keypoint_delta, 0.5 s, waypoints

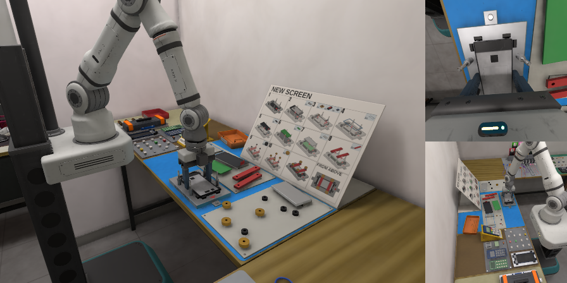R -62 457 803, 0 100 0, 84 0 54, 72. Base. Camera 1305, -1 37 93, 100 3 0

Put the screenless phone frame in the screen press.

R500500500492500495508500506 B500500500
